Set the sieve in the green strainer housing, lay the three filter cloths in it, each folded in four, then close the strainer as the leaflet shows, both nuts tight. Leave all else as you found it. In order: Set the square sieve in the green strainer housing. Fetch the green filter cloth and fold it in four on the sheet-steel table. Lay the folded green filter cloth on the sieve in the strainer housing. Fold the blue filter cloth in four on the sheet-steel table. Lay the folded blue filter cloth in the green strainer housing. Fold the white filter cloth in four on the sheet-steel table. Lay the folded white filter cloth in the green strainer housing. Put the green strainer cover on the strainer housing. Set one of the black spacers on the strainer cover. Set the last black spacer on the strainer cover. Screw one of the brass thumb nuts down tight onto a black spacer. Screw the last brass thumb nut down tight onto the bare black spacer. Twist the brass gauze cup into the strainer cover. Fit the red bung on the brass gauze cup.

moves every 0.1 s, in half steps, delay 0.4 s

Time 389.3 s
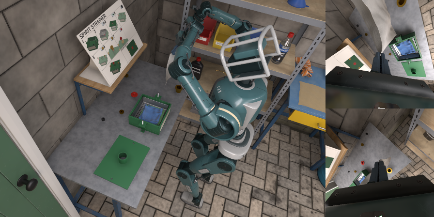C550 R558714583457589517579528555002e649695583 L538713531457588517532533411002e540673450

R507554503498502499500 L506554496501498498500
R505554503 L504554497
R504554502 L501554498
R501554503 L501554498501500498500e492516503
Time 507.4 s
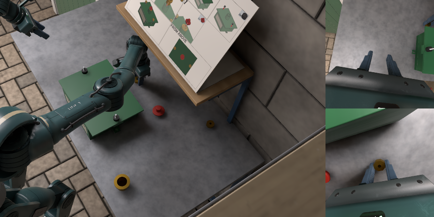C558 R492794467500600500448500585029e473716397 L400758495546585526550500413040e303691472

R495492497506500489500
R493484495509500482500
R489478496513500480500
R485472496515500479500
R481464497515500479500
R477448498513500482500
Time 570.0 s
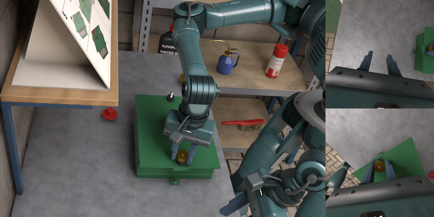C541 R534680412499600499404500526029e532625488 L553671360447585499497500600040e649603334

R500500500500578500500
R500500500500578500500
R500500500500578500500
R500500500500578500500
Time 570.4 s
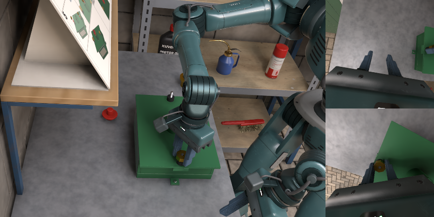C541 R534680413499600500441499581029e533626487 L553671360447585499497500600040e649603334

R500500500500578500500
R500500500498578501500
R500500500498578501500
R500500500499578498500
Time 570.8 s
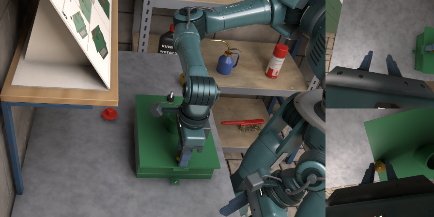C541 R534680413499600501497499600029e533628487 L553671360447585499497500600040e649603334

R500500500499578498500
R500500500500560500500
R500500500500528500500
hold
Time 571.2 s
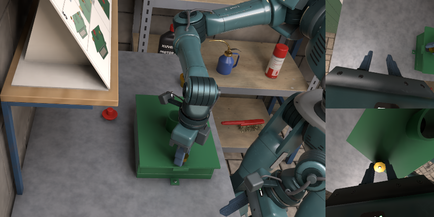C541 R534680413498600501554500584029e534630487 L553671360447585499497500600040e649603334

hold
R500500500500500500516
hold
hold
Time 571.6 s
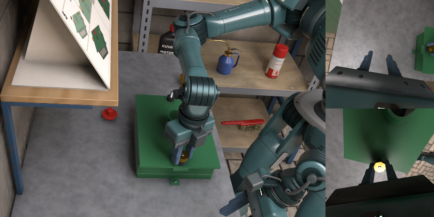C541 R534680413499600501584500555029e535632486 L553671360447585499497500600040e649603334

hold
hold
hold
R500500500500474500500
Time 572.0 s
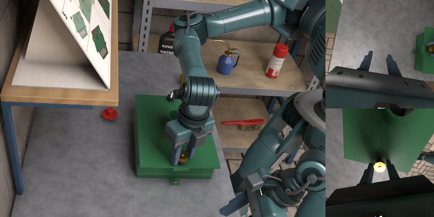C541 R534680413499600501584500555041e535632486 L553671360447585499497500600040e649603334

R500500500500426500500
R500500500500394500500
R500500500500384500500
R499500498500382500500
R500500500498382501500
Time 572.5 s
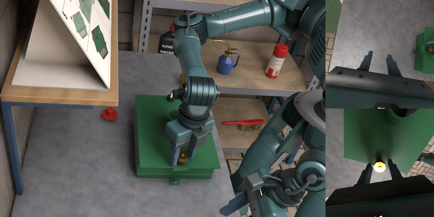C541 R534680413499600501579500561045e534631486 L553671360447585499497500600040e649603334

R500500500498382501500
R500500500501382502500
R499500498501384502500
R500500500500384500500
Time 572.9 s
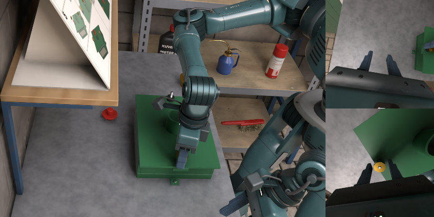C541 R534680413499600501506499600045e534628487 L553671360447585499497500600040e649603334

R500498500500384500500
R502500499500382500500
R500500500500382500500
R500500500500384500500
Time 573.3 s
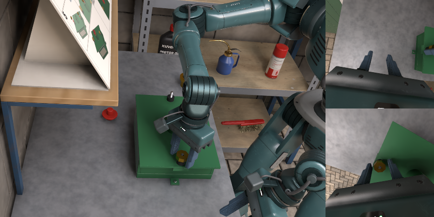C541 R534680412499600500434499575045e533626487 L553671360447585499497500600040e649603334

R501500502500410500500
R500500500500456500500
R500500500
hold
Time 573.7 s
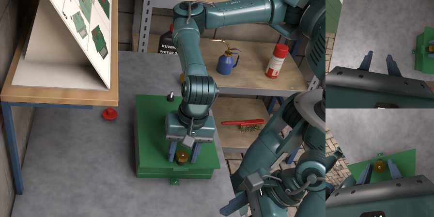C541 R534680412500600499401500484045e532624488 L553671360447585499497500600040e649603334

hold
hold
R500500500500500500495
hold
